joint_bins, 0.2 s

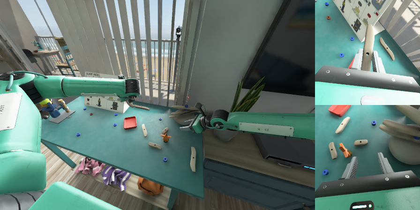R joints 103 33 -120 107 -89 19 2, 618 -1 113, 25 68 -69, 94 -34 0, 52. L joints 110 54 -111 115 -127 95 109, 643 379 218, 47 55 -69, 75 -66 -1, 24. Torso joints 552. Base. Head 17 36. Camera 166 26 598, 76 24 -61, 29 -96 -1

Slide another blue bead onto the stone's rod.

110 135 146 130 159 145 69 121 131 117 135 128 131 120 113 0 129 128 128 128 128 128
